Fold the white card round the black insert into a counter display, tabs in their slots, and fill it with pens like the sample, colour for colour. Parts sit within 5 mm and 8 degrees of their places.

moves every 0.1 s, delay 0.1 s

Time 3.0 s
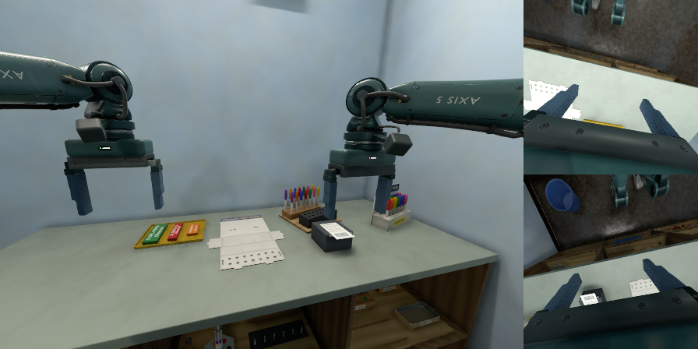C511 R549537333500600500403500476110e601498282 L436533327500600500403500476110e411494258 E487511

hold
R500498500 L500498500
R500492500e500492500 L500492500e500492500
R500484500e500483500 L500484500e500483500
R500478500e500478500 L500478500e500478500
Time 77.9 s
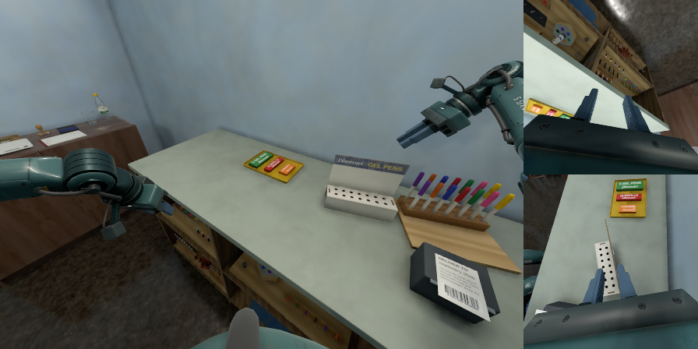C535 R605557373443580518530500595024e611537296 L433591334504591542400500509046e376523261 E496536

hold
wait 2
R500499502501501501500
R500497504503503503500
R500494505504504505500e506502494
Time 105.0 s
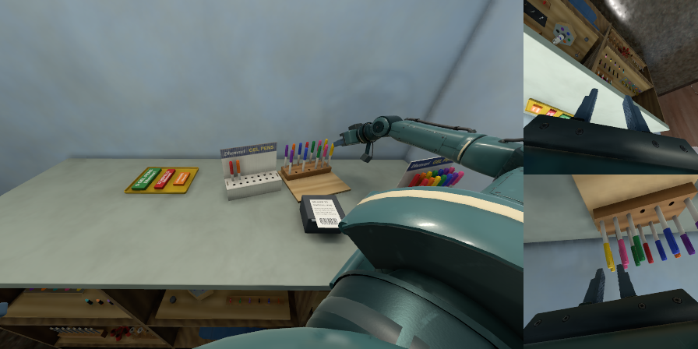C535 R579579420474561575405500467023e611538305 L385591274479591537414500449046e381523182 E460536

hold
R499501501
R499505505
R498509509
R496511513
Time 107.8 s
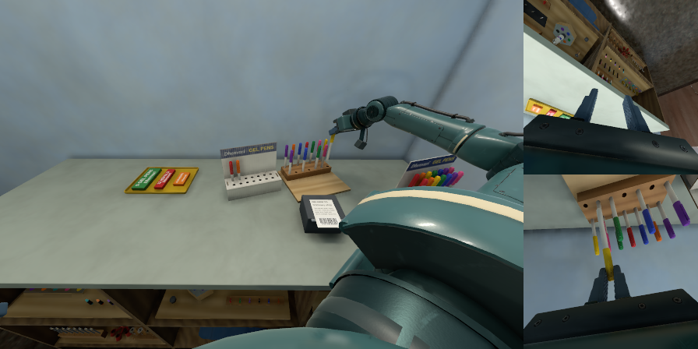C535 R568566418475561575405501468012e611538307 L385591274479591537414500449046e381523182 E460536

R447499484e493500512
R447498484e491502516
R448498484499500501500
R449498486
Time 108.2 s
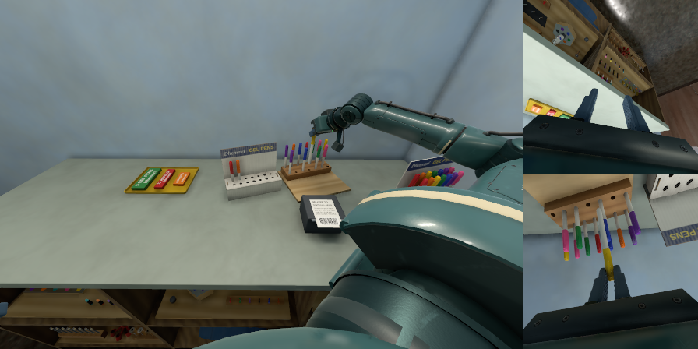C535 R546564410475561575405500468012e608539311 L385591274479591537414500449046e381523182 E460536

R449500487
R450501488
R452501489
R454502490
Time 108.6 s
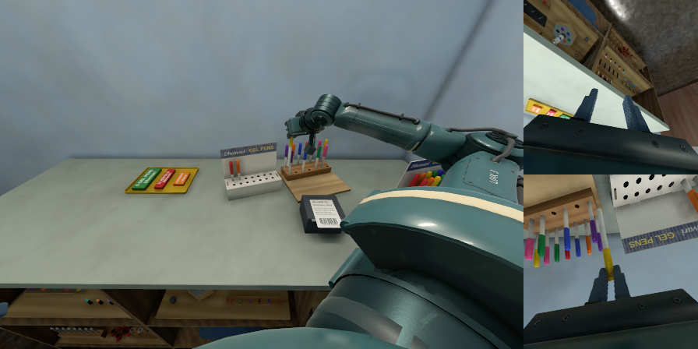C535 R524564404474561575405499468012e601540321 L385591274479591537414500449046e381523182 E460536

R455503492
R456504493
R456504493
R457504493
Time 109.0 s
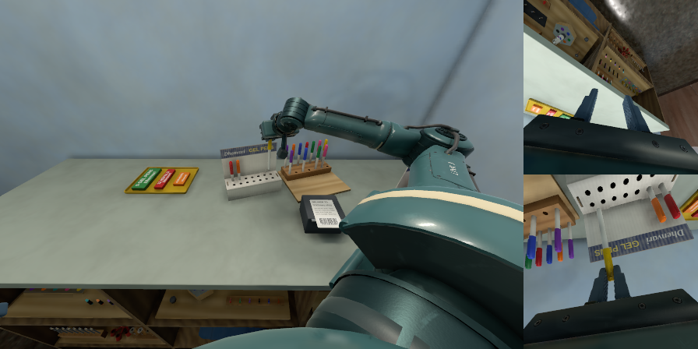C535 R504565400474561574405498468012e589543332 L385591274479591537414500449046e381523182 E460536

R459506494e467503519
R463509495e468501516
R475513497
R486516499
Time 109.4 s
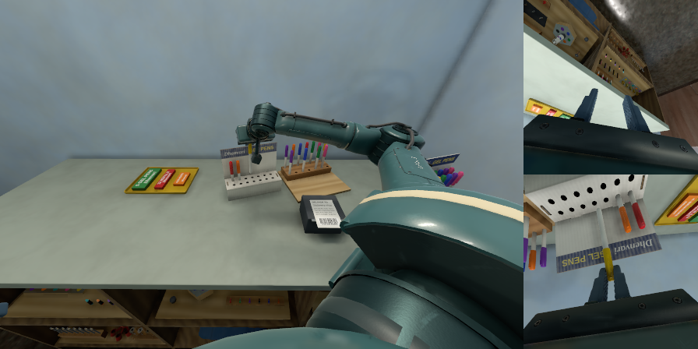C535 R486568397474562574405498468012e574544340 L385591274479591537414500449046e381523182 E460536

R495511500
R499504500500500500500
hold
hold
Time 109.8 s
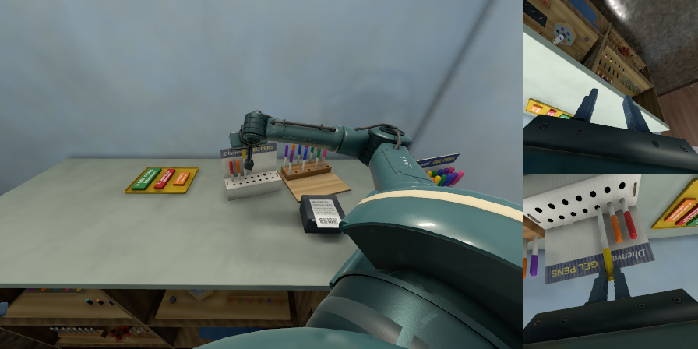C535 R482572396474562574405498468012e571546342 L385591274479591537414500450046e381523182 E460536

R501502502
R501505504
R501509504
R500511502
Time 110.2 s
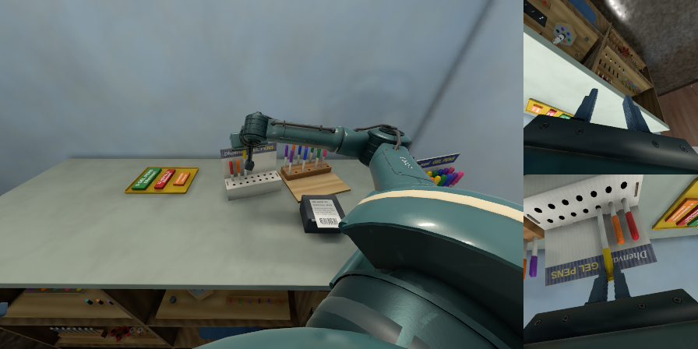C535 R483574397474562574405498468012e571546342 L385591274479591537414500450046e381523182 E460536

R500513500
R500516500
R500519500500501499500
R500521500
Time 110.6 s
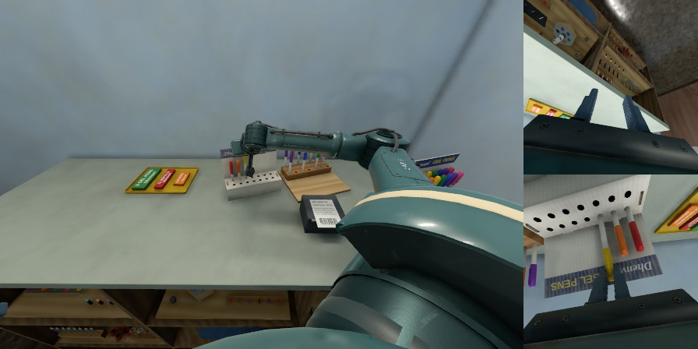C535 R483581398474562574405498468012e571548341 L385591274479591537414500449046e381523182 E460536

R500520500501500500500
R500517500501500500505
R500510500500500500500
hold
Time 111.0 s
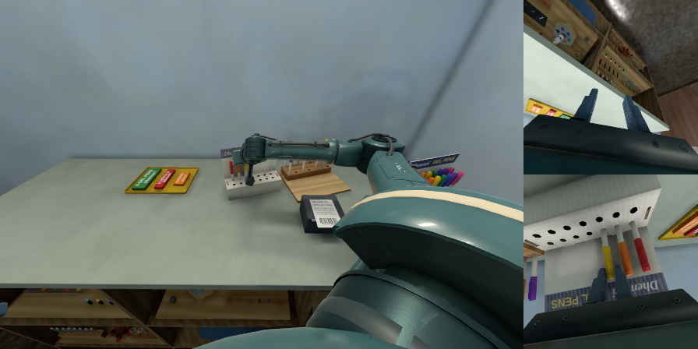C535 R483588398475561575405499469017e571551341 L385591274479591537414500449046e381523182 E460536

hold
hold
hold
R503494492
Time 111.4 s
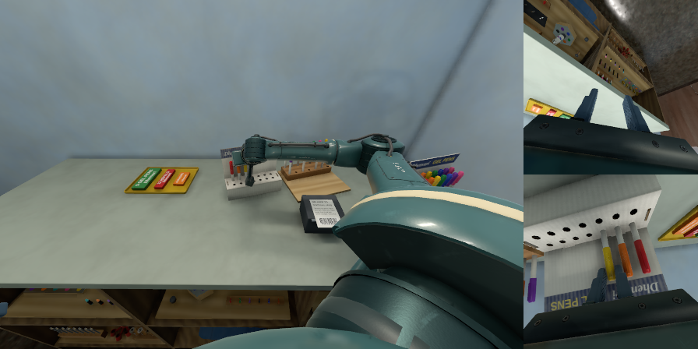C535 R483589398474561575405499469017e571551341 L385591274479591537414500449046e381523182 E460536

R507487484
R517482482
R528482485
R539487494
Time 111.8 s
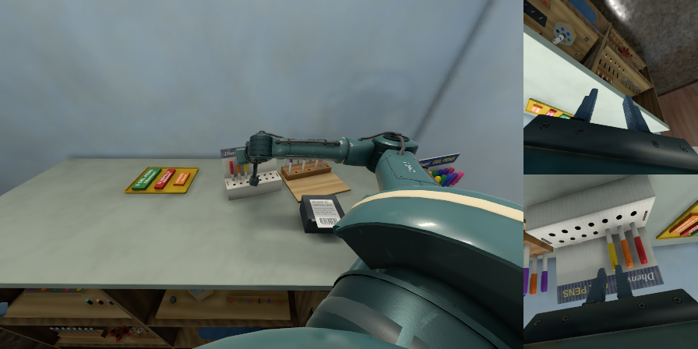C535 R488583392474561575405499469017e575549340 L385591274479591537414500450046e381523182 E460536

R546492503
R550495507
R550495508
R550495509
